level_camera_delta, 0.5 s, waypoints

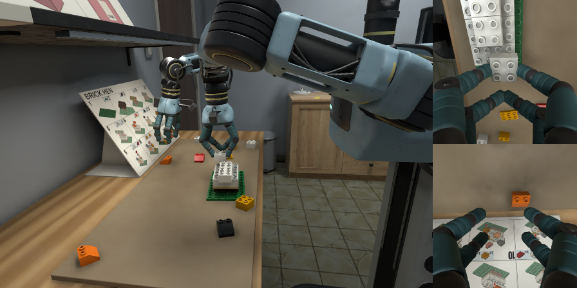R -177 258 867, -17 98 3, -20 0 -98, 46, tips 18 -31 131, 19 31 131, -19 31 131, -19 -31 131. L 3 258 702, 4 100 -1, -99 4 15, 24, tips 19 19 129, 19 -21 131, -19 -5 125, -19 4 125. Base. Camera 1157, -1 32 95, 100 4 0

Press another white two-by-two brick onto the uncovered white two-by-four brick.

R500500500500500500499t500500500i500500500m500500500r500500500 L516505501500491498485t500460473i500555447m500538461r500463461 B500500500
